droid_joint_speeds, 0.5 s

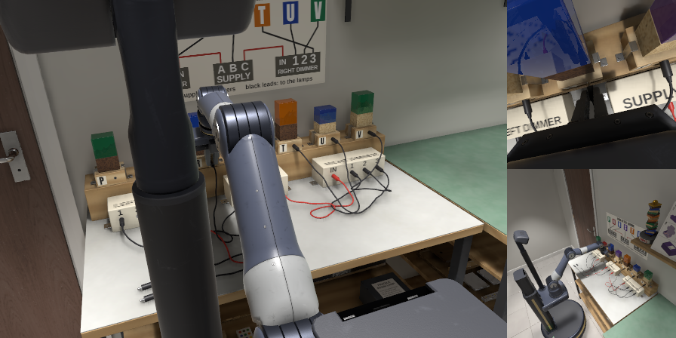R joints 4 50 41 1 64 -4, 748 -43 134, 42 -1 -91, 0 -100 1, 11. Torso joints 377. Base. Camera -335 176 621, 86 -27 -43, -33 -94 -5

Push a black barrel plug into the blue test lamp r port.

[0.00, 0.11, -0.19, 0.00, 0.08, 0.00, 1.00, 0.000, -0.001, 0.000, 0.000]
